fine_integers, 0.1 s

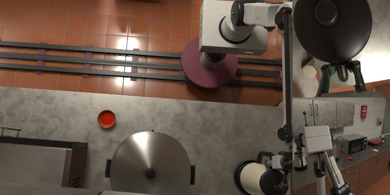R 790 87 199, 11 -1 -99, -7 -100 0, 4. Base. Camera 754 -460 1378, -19 -2 -98, -7 100 -1
79024,8719,19894,31290,-1094,1777,358,0,0,0

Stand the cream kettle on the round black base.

78910,8911,18594,31257,-1089,2187,0,2,-7,0
